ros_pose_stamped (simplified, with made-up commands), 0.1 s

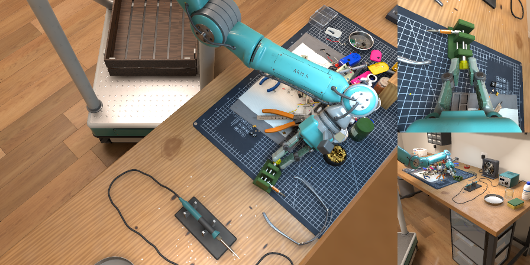R 791 448 31, 38 -69 -62, -48 -72 50, 16. Camera 1132 247 858, -45 -1 -89, -1 100 -1
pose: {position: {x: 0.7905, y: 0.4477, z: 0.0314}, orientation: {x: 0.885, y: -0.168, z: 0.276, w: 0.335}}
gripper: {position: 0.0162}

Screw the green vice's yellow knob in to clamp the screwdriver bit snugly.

pose: {position: {x: 0.7904, y: 0.4465, z: 0.0317}, orientation: {x: 0.889, y: -0.186, z: 0.293, w: 0.300}}
gripper: {position: 0.0123}
